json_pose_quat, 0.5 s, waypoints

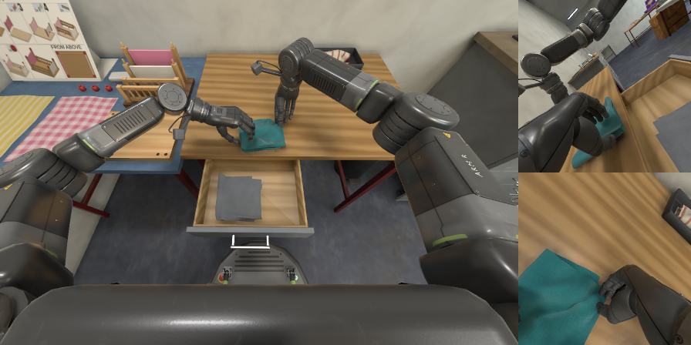R 593 -73 823, -47 3 -88, 88 0 -47, 12, tips 15 33 124, 21 60 125, 4 61 125, -12 61 122, -27 63 109. L 491 56 845, 2 -36 -93, -3 93 -36, 33, tips 15 -24 124, 21 -72 125, 4 -72 125, -13 -73 122, -28 -74 109. Base. Head 0 54. Camera 120 1 1288, 49 0 -87, 0 -100 0
{"right": {"position": [0.593, -0.073, 0.823], "rotation": [0.182, -0.689, -0.683, 0.158], "gripper": 0.012, "thumb": [0.015, 0.033, 0.124], "index": [0.021, 0.060, 0.125], "middle": [0.004, 0.061, 0.125], "ring": [-0.012, 0.061, 0.122], "little": [-0.027, 0.063, 0.109]}, "left": {"position": [0.491, 0.056, 0.845], "rotation": [0.007, -0.018, 0.983, -0.181], "gripper": 0.033, "thumb": [0.015, -0.024, 0.124], "index": [0.021, -0.072, 0.125], "middle": [0.004, -0.072, 0.125], "ring": [-0.013, -0.073, 0.122], "little": [-0.028, -0.074, 0.109]}, "base": [0.000, 0.000, 0.000], "head": [0.000, 0.949]}

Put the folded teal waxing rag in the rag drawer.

{"right": {"position": [0.593, -0.073, 0.821], "rotation": [0.183, -0.689, -0.683, 0.159], "gripper": 0.015, "index": [0.022, 0.067, 0.127]}, "left": {"position": [0.486, 0.054, 0.824], "gripper": 0.035, "thumb": [0.015, -0.022, 0.124]}}
